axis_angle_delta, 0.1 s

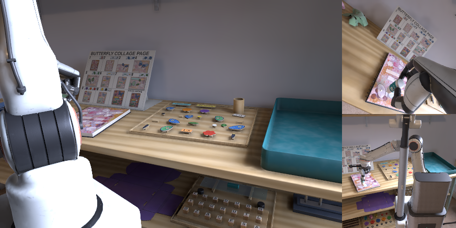R 314 487 102, 0 0 -100, 97 26 0, 13, tips 25 42 154, 25 90 157, 9 64 89, -14 61 79, -32 60 72. Base. Camera -88 -465 353, 69 66 -31, 68 -73 -4

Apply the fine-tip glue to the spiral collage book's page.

position: 0.0 -0.1 0.6; rotation: -0.87 0.12 -0.48 0.1; gripper: 0.0; thumb: 0.1 0.7 -0.2; index: 0.1 -0.7 -0.3; middle: 0.0 -0.1 0.0; ring: 0.0 0.0 0.0; little: 0.0 0.0 0.0
base: 0.0 0.0 0.0
